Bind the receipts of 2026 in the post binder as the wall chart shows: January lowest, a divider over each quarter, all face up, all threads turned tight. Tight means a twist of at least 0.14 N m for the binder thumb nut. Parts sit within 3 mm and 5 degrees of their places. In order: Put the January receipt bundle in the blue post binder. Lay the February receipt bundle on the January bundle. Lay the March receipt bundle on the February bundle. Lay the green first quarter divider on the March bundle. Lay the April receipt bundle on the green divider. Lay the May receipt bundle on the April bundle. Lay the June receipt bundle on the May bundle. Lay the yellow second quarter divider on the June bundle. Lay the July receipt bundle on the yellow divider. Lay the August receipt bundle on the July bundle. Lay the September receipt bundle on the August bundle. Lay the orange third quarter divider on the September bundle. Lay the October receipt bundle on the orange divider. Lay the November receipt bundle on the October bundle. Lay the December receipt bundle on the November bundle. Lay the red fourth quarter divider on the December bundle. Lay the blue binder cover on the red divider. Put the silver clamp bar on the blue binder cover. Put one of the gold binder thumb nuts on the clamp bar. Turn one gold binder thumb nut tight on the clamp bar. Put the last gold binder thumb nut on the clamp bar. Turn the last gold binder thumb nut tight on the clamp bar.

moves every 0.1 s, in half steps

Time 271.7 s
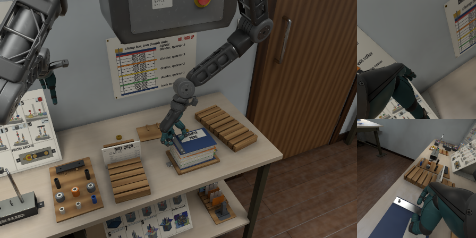C538 R495706478530594484412521457016t517525607i518568607m506544566r490542559e568607531 L382655489501600501540500408096t515512623i521394624m504394625r487393622e404585379

Rm500500506r500499505
R500496500m500500506r500499505
R500488500r500499504
R500476500m500500503r500499503
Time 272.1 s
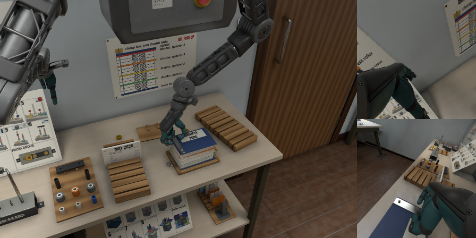C538 R495705478530594484412521457016t517525606i517569607m506544572r490541564e569607531 L382655489501600501540500408096t515512623i521394624m504394625r487393622e404585379

R500462500m500500502
R500452500
R500446500
R500454500
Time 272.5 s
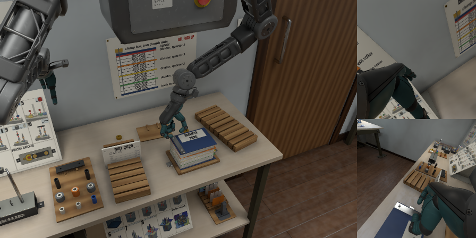C538 R495695478530594484412521457016t517525606i517569607m506544574r490541566e572604533 L382655489501600501540500408096t515512623i521394624m504394625r487393622e404585379

hold
R500494500
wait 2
Rt500500501i500501502
Rt501494509i499508511m499500512
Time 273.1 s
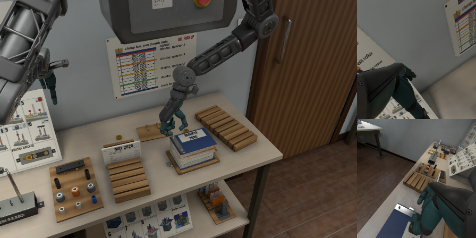C538 R495693478530594484412521457016t517525607i517569608m506544574r490541566e573604533 L382655489501600501540500408096t515512623i521394624m504394625r487393622e404585379

Rt500481517i501522518m499514535
Rt501471516i503530514m499537547
Rt498470508i506526505m501558537
Rm501543517
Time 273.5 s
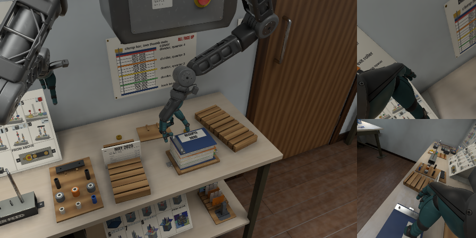C538 R495693478530594484412521457064t518502625i519596626m505565617r490541566e573604533 L382655489501600501540500408096t515512623i521394624m504394625r487393622e404586379

Rt498491498i504506499m501527502
Rm501512499
hold
Rt499499500
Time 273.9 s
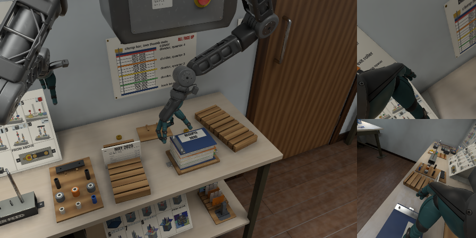C538 R495693478530594484412521457096t516489623i524605625m506605625r490541566e573604533 L382655489501600501540500408096t515512623i521394624m504394625r487393622e404586379

Rm500501500
hold
R503500514501506501500t500516501i500489500m500489500
R509500542507520504500t500511501i500488500m500488500
R517500566512532508500t500514501i500488500m500488500
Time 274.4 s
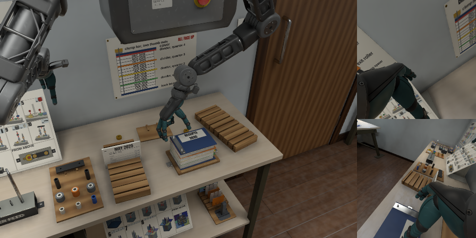C538 R495693481528595484410521462082t515499625i524595626m507598625r490541566e576602533 L381655489501600501540500408096t515512623i521394624m504394625r487393622e404585379

R520498575514538511500t500511500i500489500m500488500
R520500575514538511500t500512500i500487500m500488500
R519500576514538511500t500512500i500488500m500488500
R519500576516536512500t500511500i500488500m500488500
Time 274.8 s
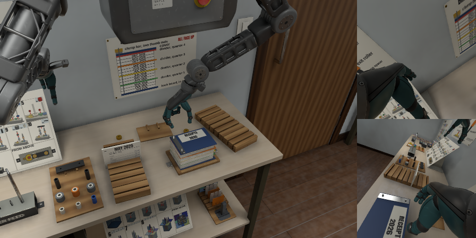C538 R499693497517598487402516489056t515512625i524581625m507583625r490541566e589596529 L382655489501600501540500408096t515512623i521394624m504394625r487393622e404585379

R517500575516536512500t500510500i500495500m500488500
R517504572514536511500t500503500i500495500m500495500
R517510569514538511500t500503500i500497500m500496500
R514520560514534511500t500500499i500499500m500499500
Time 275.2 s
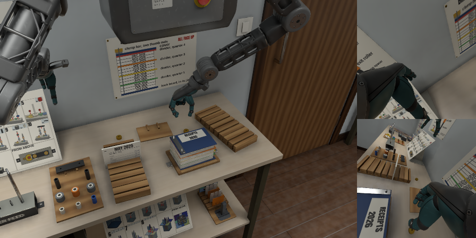C538 R502693511508599493401509513040t515519625i524574625m507574625r490541566e597593521 L382655489501600501540500408096t515512623i521394624m504394625r487393622e404585379

R514536549512528508500t501506499i500497500m500496499r500500499e506514459
R509556539509520505500t500501500i500499500m500499500r500500501
R505574530507514504500t500505500i500497500m500498500r500500499
R502586518506510503500t500499500i500501500m500501500r500500501
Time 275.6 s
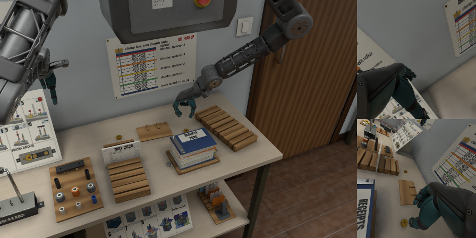C538 R504704521502600500405502532034t515523624i524571625m507571625r490541566e596598513 L382655489501600501540500408096t515512623i521394624m504394625r487393622e404586379

R500592514503508503500t500499500i500501500m500501500
R502576513503506503500i500501500
R503542506
hold
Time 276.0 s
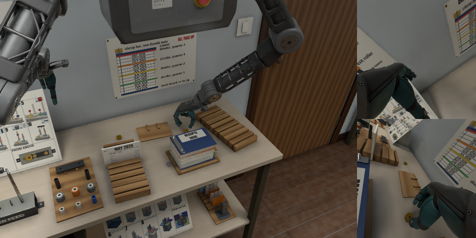C538 R504719523500600501407499536035t515522624i524572625m507572625r490541566e589606505 L381655489501600500540500408096t515512623i521394624m504394625r487393622e404586379

hold
hold
R503506500501502499500
R508512500501504496500
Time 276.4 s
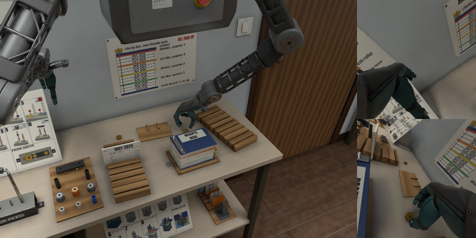C538 R505719523500600502407499536035t515522624i524572625m507572625r490541566e589606505 L382655489501600501540500408096t515512623i521394624m504394625r487393622e404586379

R507522498
R503528500
R500528500
R499520499
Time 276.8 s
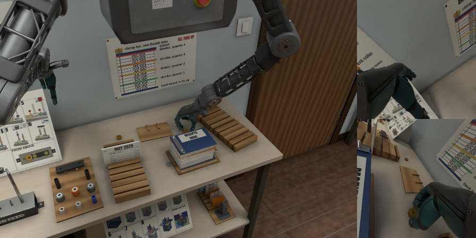C538 R506723523502600502407501537035t515522624i524572625m507572625r490541566e586608502 L382655489501600501540500408096t515512623i521394624m504394625r487393622e404586379

R500510500
R500504500
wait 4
R500502500
hold
Rt500505500i500494500m500494500
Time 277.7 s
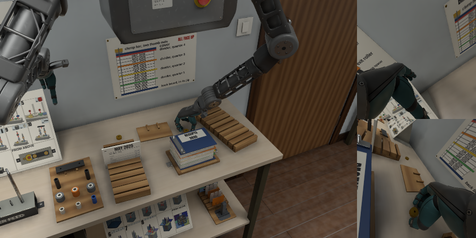C538 R506726523502600502407501537035t515522624i524572625m507572625r490541566e585609502 L382655489501600501540500408096t515512623i521394624m504394625r487393622e404586379

Rt500504500i500496500m500496500
Rt500505499i500497499m500498499r500500499
Rt501510498i499496499m500497499r500500497
Rt501511498i499495499m500496499
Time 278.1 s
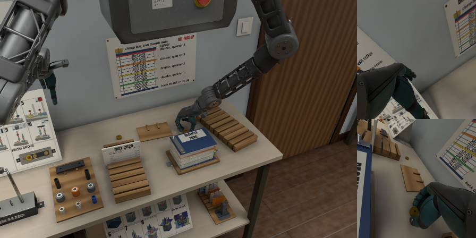C538 R506726523502600502407501537025t515528623i523568625m507568624r490541565e585609502 L382655489501600501540500408096t515512623i521394624m504394625r487393622e404586379

R500502500r500500497
Ri500495499m500497499r500500497
Rt500506498i500495499m500496499
Rt500507498r500500497
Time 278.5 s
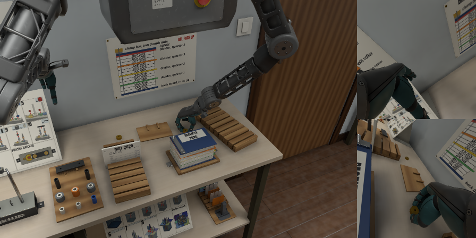C538 R506726523502600502407501537019t516532623i523566625m507565624r490541561e585609501 L381655489501600501540500408096t515512623i521394624m504394625r487393622e404586379

Ri499495499r500500497
hold
Ri499494499r500501497
hold
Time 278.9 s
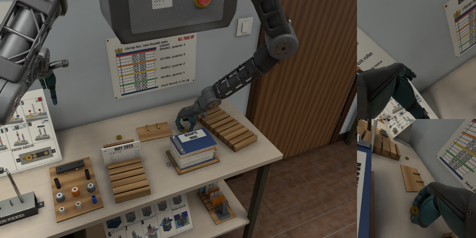C538 R506726523502600502407501537019t515532623i523566625m507565624r490541558e585609501 L381655489501600501540500408096t515512623i521394624m504394625r487393622e404586379

hold
R501484499t501508498r500501499
R501464499501498499500
R501430501501490499500t501506499i500495499r499501499
